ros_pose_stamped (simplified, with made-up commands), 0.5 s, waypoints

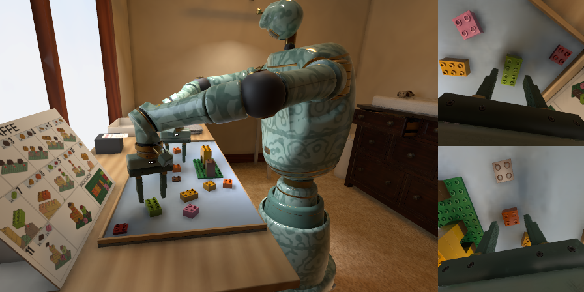R 528 -10 55, 0 0 -100, 100 8 0, 48. L 594 262 55, 0 0 -100, 95 30 0, 48. Base. Camera 526 848 377, -18 -94 -30, -98 18 3
right_pose: {position: {x: 0.5285, y: -0.0102, z: 0.0552}, orientation: {x: -0.679, y: -0.735, z: 0.000, w: 0.001}}
right_gripper: {position: 0.0485}
left_pose: {position: {x: 0.5942, y: 0.2616, z: 0.0547}, orientation: {x: -0.590, y: -0.807, z: 0.001, w: 0.001}}
left_gripper: {position: 0.0485}
base: {forward: 0.0000, left: 0.0000, turn_left: 0.000}

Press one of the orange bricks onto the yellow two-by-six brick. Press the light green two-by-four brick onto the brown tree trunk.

right_pose: {position: {x: 0.5290, y: -0.0101, z: 0.0298}, orientation: {x: -0.675, y: -0.737, z: 0.000, w: 0.001}}
left_pose: {position: {x: 0.5952, y: 0.2615, z: 0.0290}, orientation: {x: -0.590, y: -0.807, z: 0.001, w: 0.001}}
